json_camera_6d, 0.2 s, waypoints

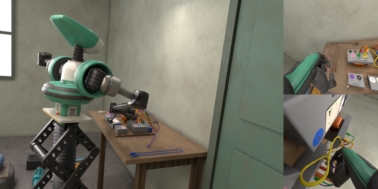R -35 173 1705, 91 41 8, -3 -13 99, 0, tips 17 36 106, 18 56 109, 6 46 61, -10 44 55, -22 42 50. L -307 -60 1879, 16 99 -2, -58 8 -81, 10, tips 17 -29 106, 18 -65 108, 7 -43 74, -10 -40 66, -21 -39 60. Base. Camera 545, 9 -98 -16
{"right": {"position": [-0.035, 0.173, 1.705], "rotation": [-0.412, 0.905, 0.102, -0.033, -0.126, 0.991], "gripper": 0.000, "thumb": [0.017, 0.036, 0.106], "index": [0.018, 0.056, 0.109], "middle": [0.006, 0.046, 0.061], "ring": [-0.010, 0.044, 0.055], "little": [-0.022, 0.042, 0.050]}, "left": {"position": [-0.307, -0.060, 1.879], "rotation": [0.801, -0.137, -0.583, -0.579, 0.075, -0.812], "gripper": 0.010, "thumb": [0.017, -0.029, 0.106], "index": [0.018, -0.065, 0.108], "middle": [0.007, -0.043, 0.074], "ring": [-0.010, -0.040, 0.066], "little": [-0.021, -0.039, 0.060]}, "base": [0.000, 0.000, 0.000]}

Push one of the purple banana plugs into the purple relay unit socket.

{"right": {"position": [-0.034, 0.175, 1.705], "rotation": [-0.412, 0.905, 0.101, -0.033, -0.126, 0.991], "gripper": 0.000, "thumb": [0.020, 0.056, 0.093], "index": [0.023, 0.036, 0.094], "middle": [0.006, 0.045, 0.062], "ring": [-0.010, 0.044, 0.055], "little": [-0.022, 0.042, 0.051]}, "left": {"position": [-0.308, -0.059, 1.880], "rotation": [0.801, -0.138, -0.583, -0.579, 0.074, -0.812], "gripper": 0.011, "thumb": [0.017, -0.029, 0.107], "index": [0.017, -0.066, 0.107], "middle": [0.006, -0.044, 0.073], "ring": [-0.010, -0.041, 0.066], "little": [-0.021, -0.039, 0.059]}, "base": [0.000, 0.000, 0.001]}
